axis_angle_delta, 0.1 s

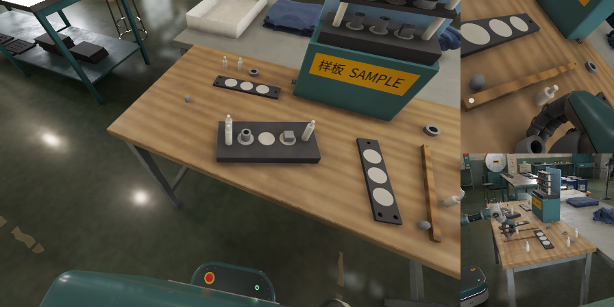R 303 -548 28, -2 1 -100, 97 26 -2, 20, tips 15 27 124, 24 63 125, 6 62 126, -10 40 62, -21 39 56. Base. Camera 120 6 505, 54 10 -83, 17 -99 0

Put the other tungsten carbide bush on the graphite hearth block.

position: 0.0 0.0 2.4; gripper: 0.6; thumb: 0.0 1.1 -0.3; index: -0.1 -0.6 -0.1; middle: 0.0 -0.6 -0.2; ring: 0.0 0.0 -0.3; little: 0.0 0.1 -0.2
base: 0.0 0.0 0.0
